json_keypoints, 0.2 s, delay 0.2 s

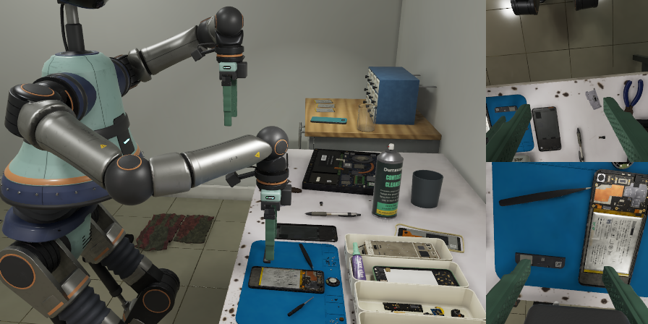R 531 -202 57, 0 1 -100, 1 -100 -1, 80. L 410 32 276, 0 0 -100, 0 100 0, 80. Camera 588 -1067 563, -13 93 -35, 99 13 -1
{"right": {"points": [530.0, -203.6, 176.8, 530.1, -152.1, 57.5, 531.0, -252.1, 56.2]}, "left": {"points": [409.6, 32.2, 395.5, 409.6, 82.1, 275.5, 409.6, -17.9, 275.5]}}

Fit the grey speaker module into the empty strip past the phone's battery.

{"right": {"points": [525.6, -186.2, 169.9, 525.7, -134.8, 50.6, 526.6, -234.7, 49.3]}, "left": {"points": [409.6, 32.2, 395.5, 409.6, 82.2, 275.5, 409.7, -17.8, 275.6]}}
